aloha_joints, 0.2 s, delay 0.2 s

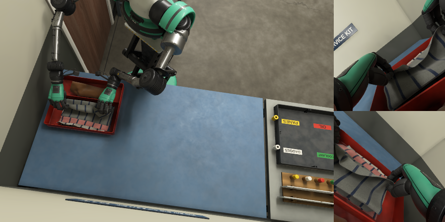R joints 74 31 -94 71 80 -18 -2, 629 -41 899, 22 20 -96, 70 66 29, 0, tips 14 45 121, 21 54 125, 4 56 124, -12 51 122, -28 53 109. L joints 84 22 -129 104 5 -102 134, 508 124 896, 59 26 -77, -70 -31 -64, 0, tips 16 -45 122, 20 -56 125, 4 -57 125, -13 -52 122, -28 -54 109. Torso joints 327. Base. Camera 652 630 2083, -31 -19 -93, -67 74 7
[1.466, 0.379, -2.251, 1.810, 0.087, -1.776, 2.336, 0.00, 0.016, -0.045, 0.122, 0.020, -0.056, 0.125, 0.004, -0.057, 0.125, -0.013, -0.052, 0.122, -0.028, -0.054, 0.109, 1.291, 0.539, -1.640, 1.237, 1.403, -0.315, -0.043, 0.00, 0.014, 0.045, 0.121, 0.021, 0.054, 0.125, 0.004, 0.056, 0.124, -0.012, 0.051, 0.122, -0.028, 0.053, 0.109, 0.327, 0.000, 0.000, 0.000]

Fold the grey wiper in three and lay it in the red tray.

[1.418, 0.407, -2.225, 1.766, 0.022, -1.737, 2.314, 0.00, 0.019, -0.066, 0.110, 0.020, -0.042, 0.118, 0.004, -0.049, 0.121, -0.013, -0.052, 0.122, -0.028, -0.055, 0.109, 1.254, 0.496, -1.623, 1.163, 1.457, -0.253, -0.122, 0.00, 0.017, 0.055, 0.117, 0.020, 0.045, 0.121, 0.004, 0.054, 0.123, -0.013, 0.051, 0.122, -0.028, 0.053, 0.109, 0.327, 0.000, 0.000, 0.000]
